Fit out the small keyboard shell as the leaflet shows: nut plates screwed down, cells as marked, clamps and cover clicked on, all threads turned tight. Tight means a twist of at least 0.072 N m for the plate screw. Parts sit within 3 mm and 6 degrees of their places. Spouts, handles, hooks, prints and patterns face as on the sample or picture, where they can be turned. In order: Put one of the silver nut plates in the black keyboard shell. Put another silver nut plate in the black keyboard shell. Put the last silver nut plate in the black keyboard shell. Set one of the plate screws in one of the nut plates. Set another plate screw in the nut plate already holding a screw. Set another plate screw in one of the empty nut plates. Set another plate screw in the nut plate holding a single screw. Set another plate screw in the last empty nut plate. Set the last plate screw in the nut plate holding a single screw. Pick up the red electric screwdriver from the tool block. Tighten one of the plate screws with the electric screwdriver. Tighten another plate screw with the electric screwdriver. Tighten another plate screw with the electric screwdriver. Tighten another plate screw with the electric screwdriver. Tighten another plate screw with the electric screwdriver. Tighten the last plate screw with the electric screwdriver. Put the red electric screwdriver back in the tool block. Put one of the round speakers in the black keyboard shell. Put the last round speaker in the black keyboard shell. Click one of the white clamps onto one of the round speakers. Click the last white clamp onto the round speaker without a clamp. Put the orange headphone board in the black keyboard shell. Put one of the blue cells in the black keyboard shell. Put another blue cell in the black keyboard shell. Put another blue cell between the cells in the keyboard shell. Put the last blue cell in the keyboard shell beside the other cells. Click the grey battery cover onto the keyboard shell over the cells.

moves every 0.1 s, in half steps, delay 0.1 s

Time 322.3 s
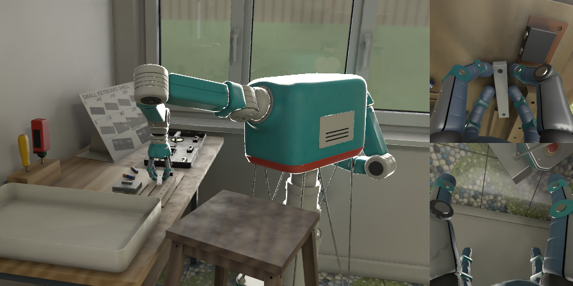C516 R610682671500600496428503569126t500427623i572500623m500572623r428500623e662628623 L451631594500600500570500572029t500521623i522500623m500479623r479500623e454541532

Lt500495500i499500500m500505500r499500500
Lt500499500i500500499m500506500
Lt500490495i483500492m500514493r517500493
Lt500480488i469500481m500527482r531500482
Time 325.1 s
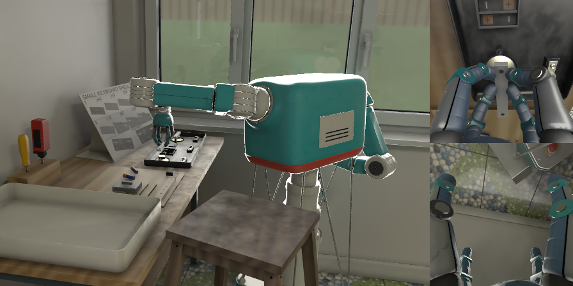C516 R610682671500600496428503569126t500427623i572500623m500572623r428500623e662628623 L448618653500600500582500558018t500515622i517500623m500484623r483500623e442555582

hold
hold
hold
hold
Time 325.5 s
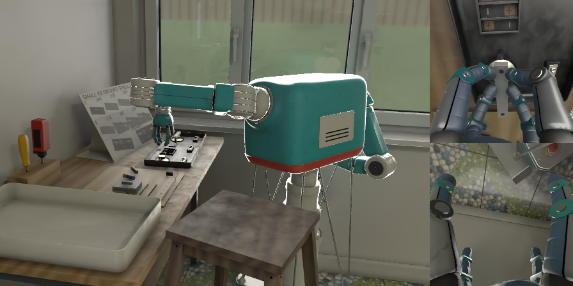C516 R610682671500600496428503569126t500427623i572500623m500572623r428500623e662628623 L448618653500600500582500558018t500515622i517500623m500484623r482500623e442555582

hold
L502498498m499534471r535501473
Lm499534471r535501473
Li466501475m499534471r535501473
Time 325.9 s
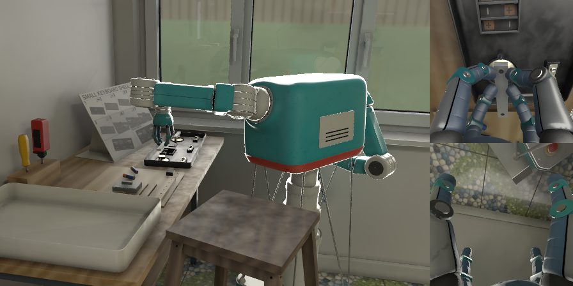C516 R610682671500600496428503569126t500427623i572500623m500572623r428500623e662628623 L448618653500600500582500558018t500515622i517500623m500484623r482500623e442555582

hold
hold
L500514498
L498530498i466501475m499534471r535501473
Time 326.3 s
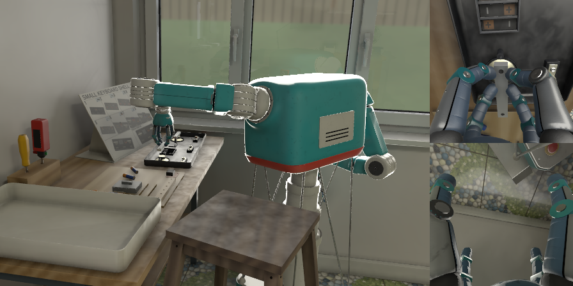C516 R610682671500600496428503569126t500427623i572500623m500572623r428500623e662628623 L448618653500600500582500558018t500515622i517500623m500484623r482500623e442555582

L498534498500498500500i466501475m499534471r535501473
L500526498i466501475m499534471r535501473
L502518498i466501475m499534471r535501473
L502512500i466501475m499534471r535501473
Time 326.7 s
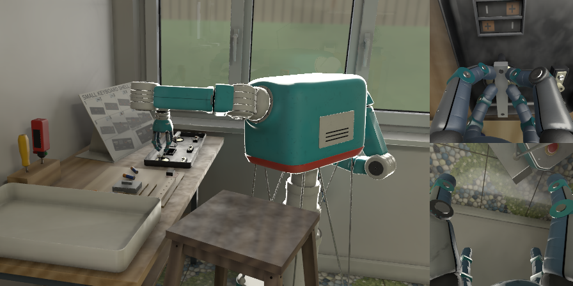C516 R610682671500600496428503569126t500427623i572500623m500572623r428500623e662628623 L448625653500600500581500559018t500515622i517500623m500484623r482500622e442558583

Li466501475m499534471r535501473
Li466501475m499534471r535501473
Li466501475m499534471r535501473
Li466501475m498534471r535501473
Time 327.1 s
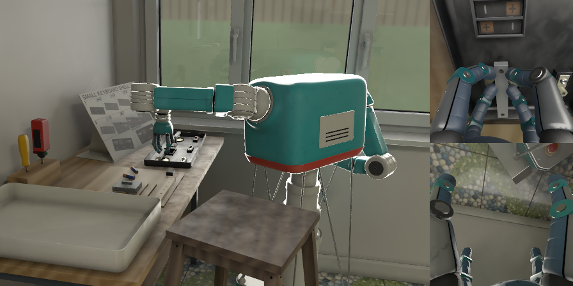C516 R610682671500600496428503569126t500427623i572500623m500572623r428500623e662628623 L448626653500600500581500559018t500515622i517500623m500484623r482500622e442559583

Lt500481488i473501483m499528480r528501482
L500498500t500493497i490500496m499511495r511500496
Lt500501500i501500500m500499500r499500500
L500496500t500502500i502500500m500498500r498500500
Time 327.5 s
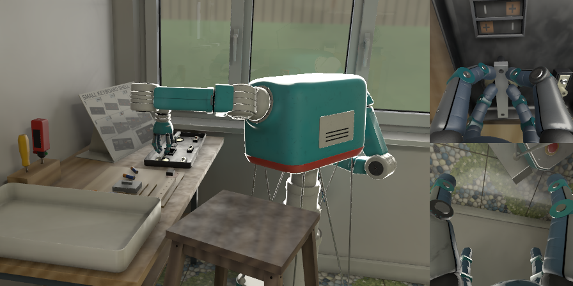C516 R610682671500600496428503569126t500427623i572500623m500572623r428500623e662628623 L448626653500600500581500559019t500517623i517500623m500484623r482500623e442559583

Lt500503500i503500500m500497500r497500500
L500496500t500503500i503500500m500496500r496500500
Lt500507500i507500500m500492500r493500500
Lt500507500m500492500
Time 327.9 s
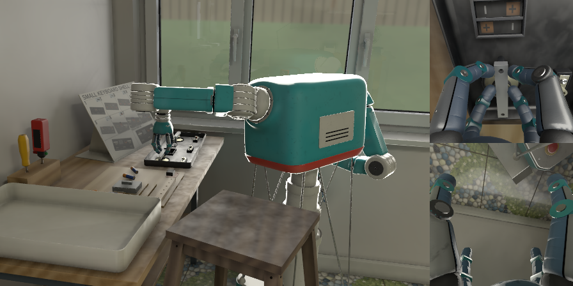C516 R610682671500600496428503569126t500427623i572500623m500572623r428500623e662628623 L448626653500600500581500559026t500520623i521500623m500481623r479500623e442559583

Lt500504500i504500500m500495500r497500500
L501496496i501500500m500498500
L499496484
L497496472
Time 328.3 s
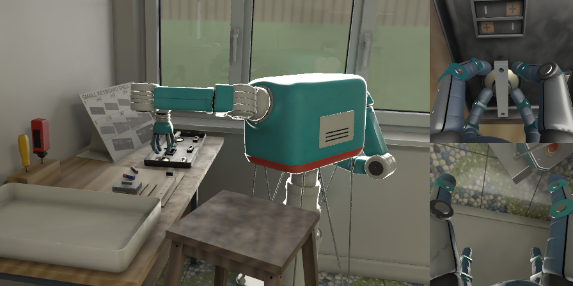C516 R610682671500600496428503569126t500427623i572500623m500572623r428500623e662628623 L448626652500600500581500559039t500526623i526500623m500474623r474500623e442558581

L497498470
L498502476
L500502486
hold
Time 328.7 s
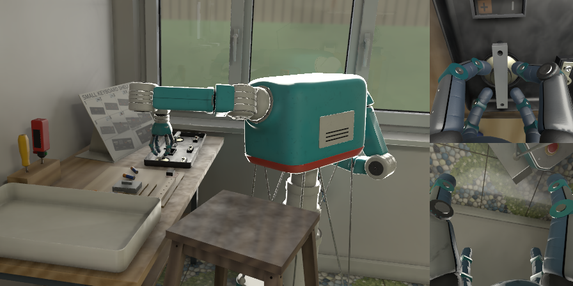C516 R610682671500600496428503569126t500427623i572500623m500572623r428500623e662628623 L447626647500600500581500559039t500526623i526500623m500474623r474500623e441558577

hold
hold
Lt500495500i495500500m500505500r505500500
hold
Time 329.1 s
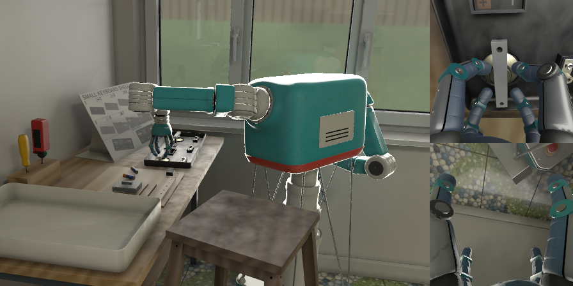C516 R610682671500600496428503569126t500427623i572500623m500572623r428500623e662628623 L447626646500600500581500559037t500525623i525500623m500475623r475500623e441558577

Lt500495500i495500500m500505500r505500500
Lt500495500i495500500m500505500r505500500
Lt500495500i495500500m500505500r505500500
Lt500495500i499500500m500505500r505500500
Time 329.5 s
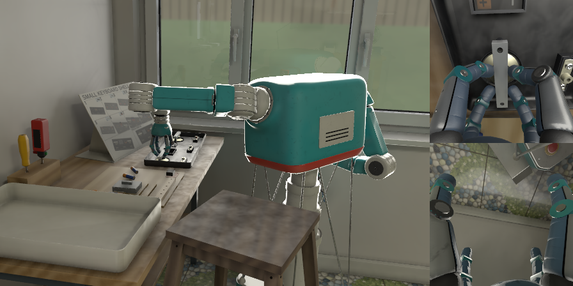C516 R610682671500600496428503569126t500427623i572500623m500572623r428500623e662628623 L447626647500600500581500559024t500518624i520500624m500481623r480500624e441558577

Lt500499500i498500500m500501500r501500500
Lt500490494i483500491m500515492r515500492
Lt500480488i469500481m500528482r528500482
Lt500474482i463500471m500536472r536500472
Li465500473m500534474r534500474
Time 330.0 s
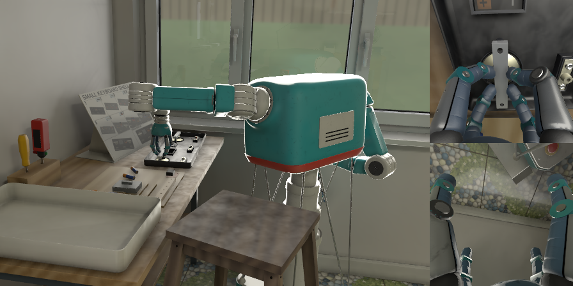C516 R610682671500600496428503569126t500427623i572500623m500572623r428500623e662628623 L447626647500600500581500559019t500516622i517500623m500483622r483500622e441558577

Lt500476484
hold
hold
L500504500
L500512500
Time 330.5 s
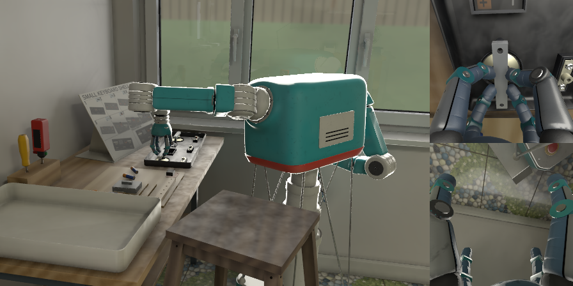C516 R610682671500600496428503569126t500427623i572500623m500572623r428500623e662628623 L447627647500600500581500559019t500515622i517500623m500483622r483500622e441558577

L500518498
L500526498
L500532498
L500538498
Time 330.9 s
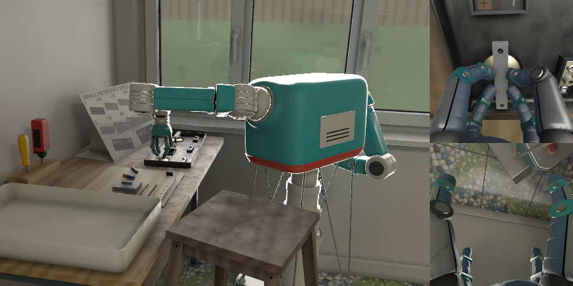C516 R610682670500600496428503569126t500427623i572500623m500572623r428500623e662628623 L447627647499600501581501559019t500515622i517500622m500483622r483500622e441558577

L502538498
L500536498
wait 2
L500528498
L500522498
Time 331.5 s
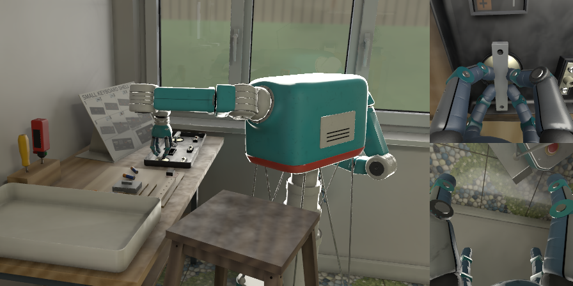C516 R610682670500600496428503569126t500427623i572500623m500572623r428500623e662628623 L447628647499600501581500559018t500515621i517500621m500484621r484500621e441559577

L500514498
L500508498
L500500498
L500494498
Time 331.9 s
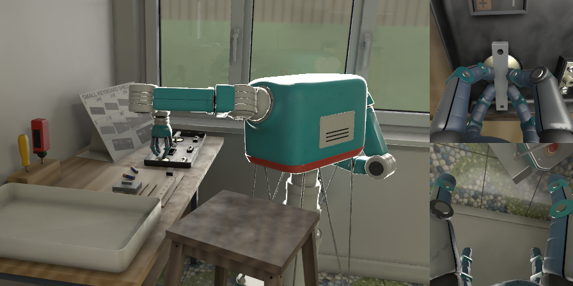C516 R610682671500600496428503569126t500427623i572500623m500572623r428500623e662628623 L447628647500600500581500559018t500515621i517500622m500484621r484500621e441559577

hold
L502494498500500500500
hold
hold
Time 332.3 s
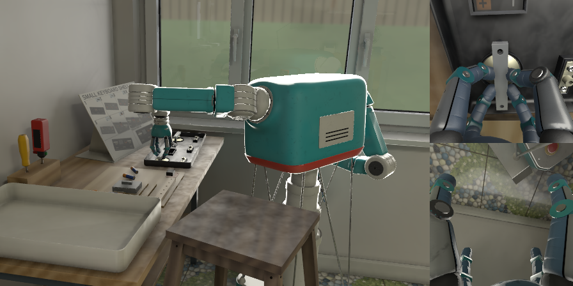C516 R610682671500600496428503569126t500427623i572500623m500572623r428500623e662628623 L447628647500600501581500559018t500515621i517500622m500484621r484500622e441558576

hold
hold
L500494500
L500492500
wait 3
Lt500487494i480500490m500519490r519500490
L502496500t500499500i499500500m500501500r501500500
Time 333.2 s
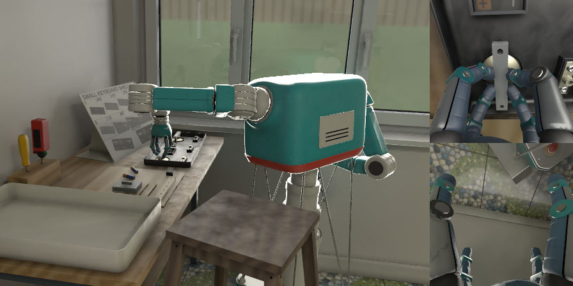C516 R610682671500600496428503569126t500427623i572500623m500572623r428500623e662628623 L447627647500600500581500559018t500515622i517500622m500484621r484500622e441558576

Lt500501500i501500500m500499500r499500500
Lt500502499i502500499m500498499r498500499
Lt500503499i502500499m500498499r497500499
Lt500506500i505500500m500495500r495500500
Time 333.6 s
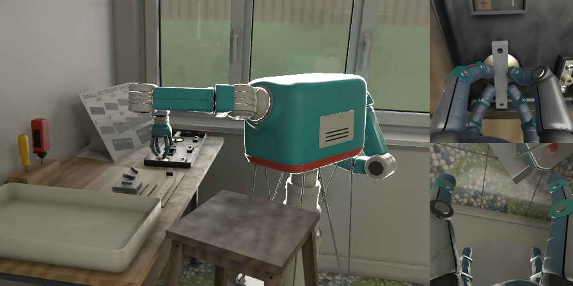C516 R610682671500600496428503569126t500427623i572500623m500572623r428500623e662628623 L447627647500600500581500559023t500518622i519500623m500481622r481500622e441558577

Lt500507501i506500501m500494501r494500501
Li506500501m500494501
Li503500501m500497501
Li501500500
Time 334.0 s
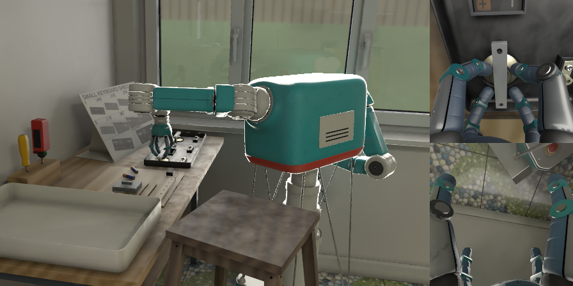C516 R610682671500600496428503569126t500427623i572500623m500572623r428500623e662628623 L447627647500600500581500559036t500525623i525500623m500476623r476500623e441558577

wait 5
L500500500
L500502498
hold
hold
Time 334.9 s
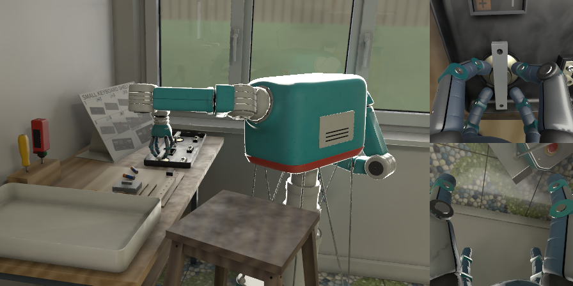C516 R610682671500600496428503569126t500427623i572500623m500572623r428500623e662628623 L447627647500600500581500559038t500525623i526500623m500474623r475500623e441558577

hold
L500478500t500503500i503500500m500497500r497500500
L501458496500502500500
L509454472500512500500r497500500e500470474
L519462444500522500500e501464445
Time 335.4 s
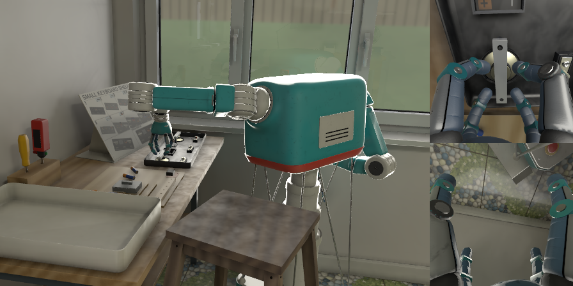C516 R610682671500600496428503569126t500427623i572500623m500572623r428500623e662628623 L447623646500600500581500558042t500528623i528500623m500472623r473500623e441557576

L525480421500530500500
L529496410500534500500
L530506405500536500500
L530504405500536500500
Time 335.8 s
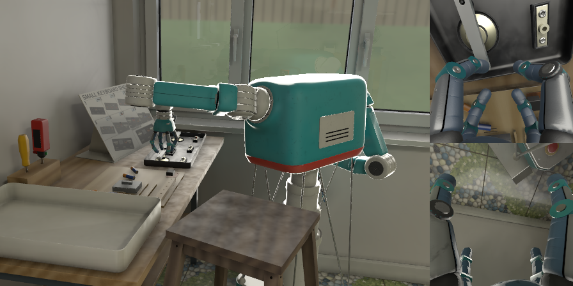C516 R610682671500600496428503569126t500427623i572500623m500572623r428500623e662628623 L452619631500600500592500540044t500528623i529500623m500471623r471500623e442550561

L529502408500534498500
L526502416500532498500
L521502435500526500500
L515502455500516500500
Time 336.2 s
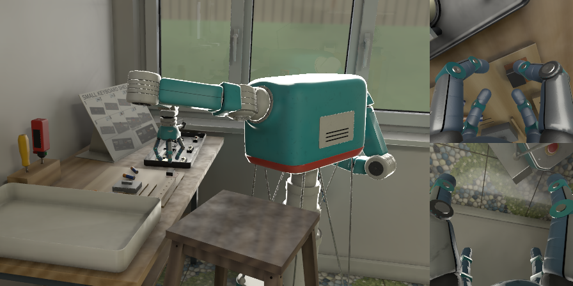C516 R610682671500600496428503569126t500427623i572500623m500572623r428500623e662628623 L458620611500600500599500515044t500528623i529500623m500471623r471500623e447545543

L506500477500508500500
hold
hold
hold
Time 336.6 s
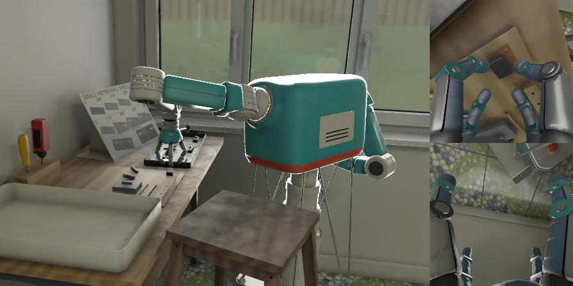C516 R610682671500600496428503569126t500427623i572500623m500572623r428500623e662628623 L460621605500600501600500507044t500528623i529500623m500471623r471500623e450542538

L500512500
L498526498
L498530498
L498528500
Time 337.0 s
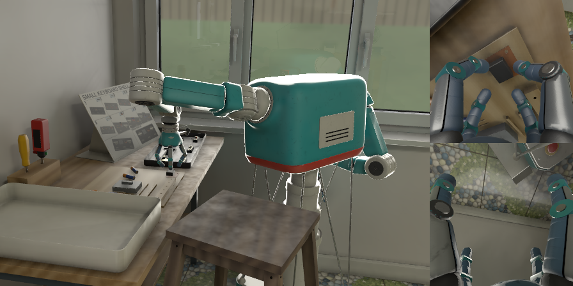C516 R610682671500600496428503569126t500427623i572500623m500572623r428500623e662628623 L460625605500600500600500507044t500528623i529500623m500471623r471500623e449543539

L500524500498500500500
L500518500
L500510500500500500500
hold
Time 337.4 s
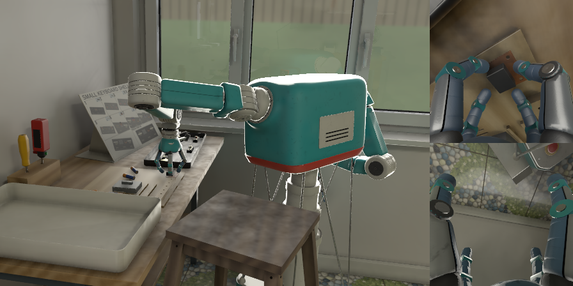C516 R610682671500600496428503569126t500427623i572500623m500572623r428500623e662628623 L460630605500600500600500507044t500528623i529500623m500471623r471500623e448547541

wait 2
Lt500496500i495500500m500506500r505500500
hold
Lt500496500i495500500m500506500
Lt500496500i495500500m500506500r505500500
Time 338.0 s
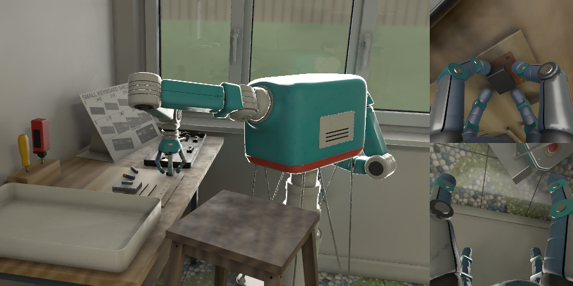C516 R610682671500600496428503569126t500427623i572500623m500572623r428500623e662628623 L460630605500600500600500507036t500525623i525500623m500476623r475500623e448547541

Lt500496500i495500500m500506500r505500500
Lt500496500i495500500m500506500r505500500
Lt500496500i499500500m500506500r500500499
Lt500496500m500506499r500500499
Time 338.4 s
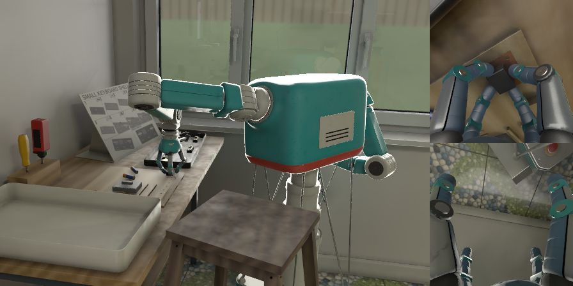C516 R610682671500600496428503569126t500427623i572500623m500572623r428500623e662628623 L460630605500600500600500507026t500521623i522500624m500481624r478500624e448547541

Lt500495500m500501499
Lt500496498i490500496m500509496r509500497
Lt500488493i478500489m500521488r521500491
Lt500481488i469500481m500531479r530500483
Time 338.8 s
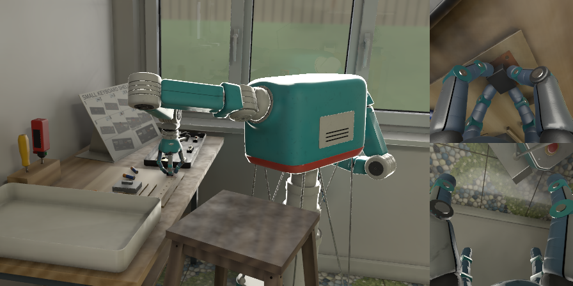C516 R610682671500600496428503569126t500427623i572500623m500572623r428500623e662628623 L460630605500600500600500507023t500518624i521500624m500482624r478500623e448547541

Lt500480488i468500480m500532478r530500482
Lt500483490i472500484m500528482r527500485
Lt500487493i477500488m500523487r521500489
hold
hold
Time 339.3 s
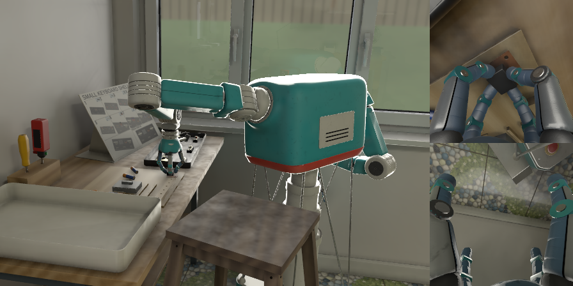C516 R610682671500600496428503569126t500427623i572500623m500572623r428500623e662628623 L460630605500600500600500507020t500517622i520500623m500484623r480500622e448547541

L500482500
L500464502
L499444516
L496438537
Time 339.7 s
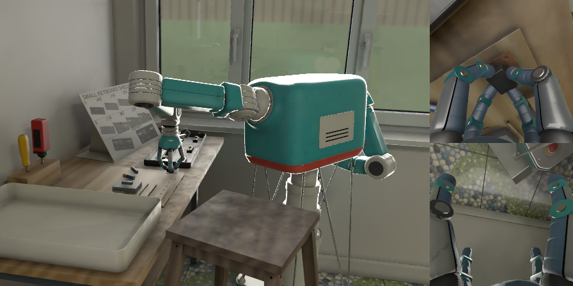C516 R610682671500600496428503569126t500427623i572500623m500572623r428500623e662628623 L459623606500600500600500507020t500517622i520500623m500484623r480500622e449544540

L494458570e476510561
L493486599500498500500e465526593
L491500613
L493502613500498500500
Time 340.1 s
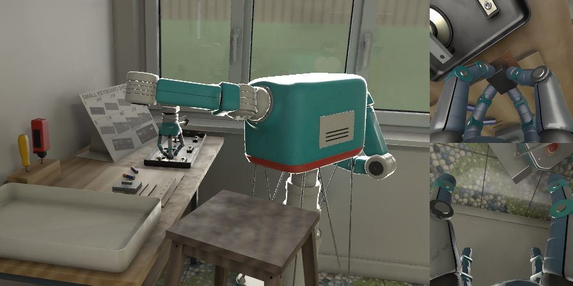C516 R610682671500600496428503569126t500427623i572500623m500572623r428500623e662628623 L458619623500600500600500508020t500517622i520500623m500484623r480500622e444547552

L493500613
L491500613
L491502611500498500500
L493502611t500485492i476500487m500525485r523500488
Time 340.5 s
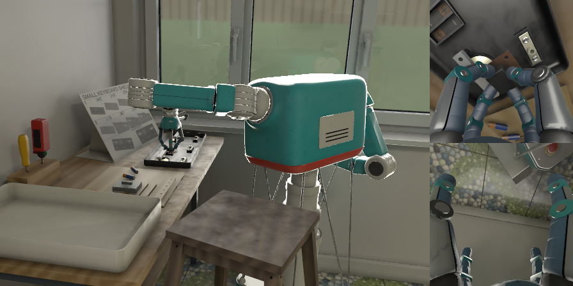C516 R610682671500600496428503569126t500427623i572500623m500572623r428500623e662628623 L456619650501600499600499509020t500517622i520500623m500484623r480500622e442555581

L493502611500498502500
L491500611
L491500613t500483490i473500484m500527482r526500485
L491502611502498502500t500481489i470500482m500530480r528500484
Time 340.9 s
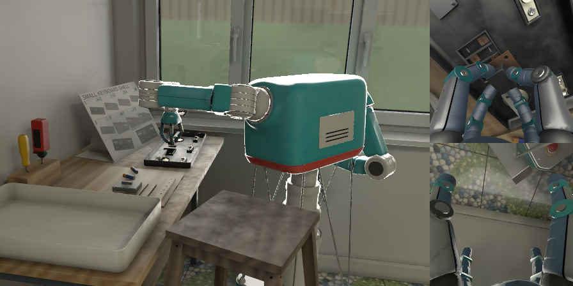C516 R610682671500600496428503569126t500427623i572500623m500572623r428500623e662628623 L454620672501600499599499510020t500517622i520500623m500484623r480500622e446559599

L490502607t500480488i469500480m500531478r529500482
L489500601
L491500579
L495498552
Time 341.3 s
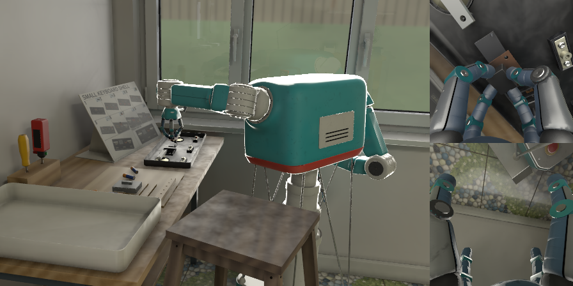C516 R610682671500600496428503569126t500427623i572500623m500572623r428500623e662628623 L453621696501600499599499511019t500517622i520500623m500484623r480500622e463562625

L496498525t500483490i473500484m500528482r526500485
Lt500486492i478500488m500523486r521500489
L498498500
hold
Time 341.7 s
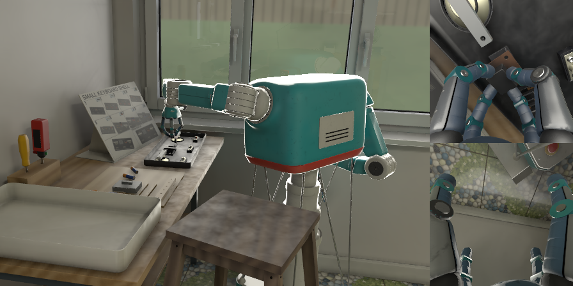C516 R610682671500600496428503569126t500427623i572500623m500572623r428500623e662628623 L452621700501600500599500511020t500517622i520500623m500484623r480500622e467562629

hold
L500514498500508502500
L497532496500514502500
L498536498500512500500
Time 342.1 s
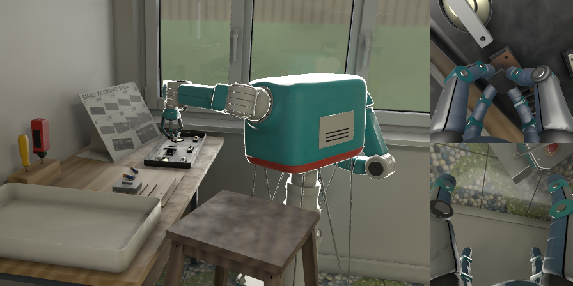C516 R610682671500600496428503569126t500427623i572500623m500572623r428500623e662628623 L452624700500600500600500507020t500517622i520500623m500484623r480500622e467563629

L498528500500508500500
L502520500
L502514498
L500506498
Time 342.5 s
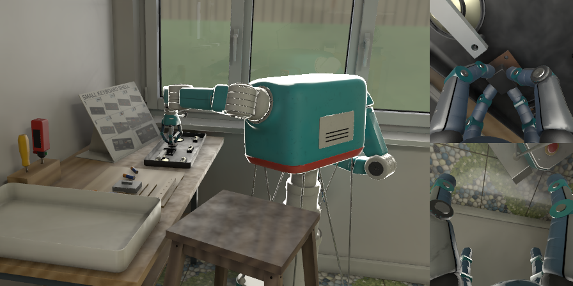C516 R610682671500600496428503569126t500427623i572500623m500572623r428500623e662628623 L452630699500600500600500502020t500517622i520500623m500484623r480500622e468567630

hold
Lt500484491i475500486m500526484r524500487
Lt500482489i472500483m500528481r527500484
Lt500485492i477500488m500523486r522500489
Lt500495498i492500497m500508496r508500497
L500498498t500501500i501500500m500499500r499500500
Lt500502500i502500500m500498500r498500500
L499498496t500503500i503500500m500497500r497500500
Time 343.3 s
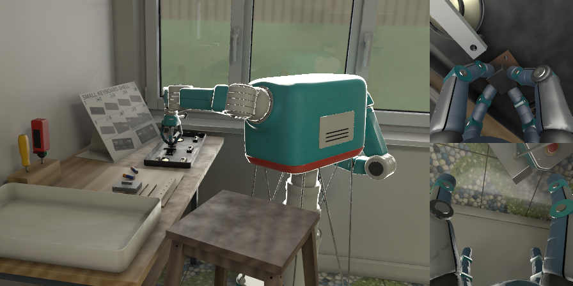C516 R610682671500600496428503569126t500427623i572500623m500572623r428500623e662628623 L452630699500600500600500502023t500519622i522500623m500483623r478500623e468567630

Lt500504500i503500500m500496500r496500500
L500496498t500505500i504500500m500492500r496500500
Lr498500501
Lt500502501i501500500
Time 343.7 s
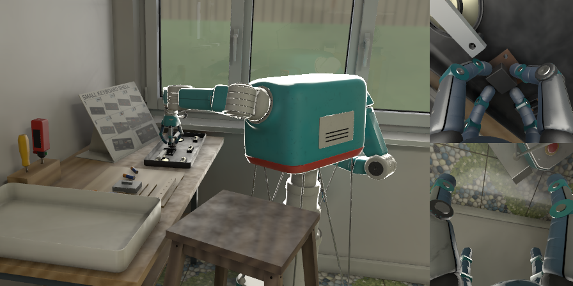C516 R610682671500600496428503569126t500427623i572500623m500572623r428500623e662628623 L451630699500600500600500502033t500524622i525500623m500477623r475500623e467567629

Lt500501501m500498500
hold
L500486500
L500468500
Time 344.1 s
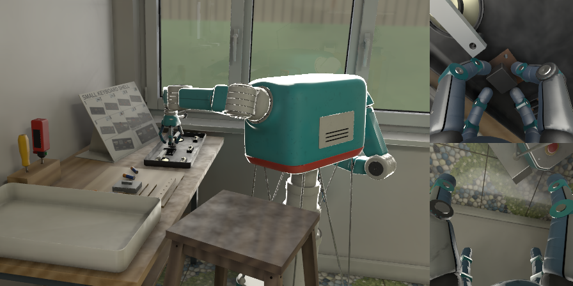C516 R610682671500600496428503569126t500427623i572500623m500572623r428500623e662628623 L451630699500600500600500502038t500525623i526500623m500474623r474500624e467567629

L498450488500496500500
L493440471500488498500
L485450448500478498500
L479476424500468500500
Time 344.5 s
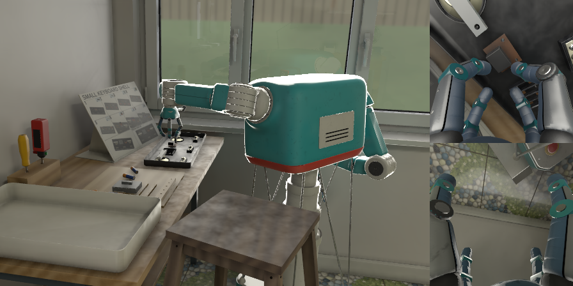C516 R610682671500600496428503569126t500427623i572500623m500572623r428500623e662628623 L450619695500600500600500508038t500525623i526500623m500474623r474500624e463562626

L474496409500464500500
L473500405500462500500
L476500409500462498500
L474500409500462498500
